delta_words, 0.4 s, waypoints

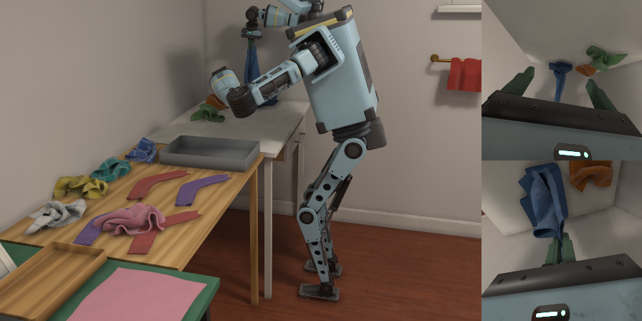R 52 390 2794, -5 98 20, -95 -10 29, 5. L -43 517 2205, 22 59 78, -96 -1 27, 101. Base. Camera 1489, -1 36 93, 100 2 0

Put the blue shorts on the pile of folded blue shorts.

R left 15 down 14 away 4 tipright 1 close 5 L right 0 B500500500
